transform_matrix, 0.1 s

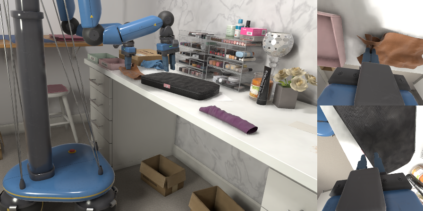R 439 -323 862, 17 0 -99, 99 1 17, 25. L 424 98 784, 0 1 -100, 0 -100 -1, 5. Base. Camera -310 -1421 1126, 51 80 -32, 85 -52 6
right matrix: -0.008 0.985 0.171 0.439 1.000 0.008 -0.001 -0.323 -0.002 0.171 -0.985 0.862; gripper: 0.025
left matrix: 1.000 0.003 0.000 0.424 0.003 -1.000 0.006 0.098 0.000 -0.006 -1.000 0.784; gripper: 0.005
base: 0.000 0.000 0.000

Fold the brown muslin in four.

right matrix: -0.008 0.985 0.171 0.439 1.000 0.008 0.000 -0.323 -0.002 0.171 -0.985 0.862
left matrix: 1.000 0.003 -0.001 0.424 0.003 -1.000 0.022 0.095 -0.001 -0.022 -1.000 0.792; gripper: 0.006
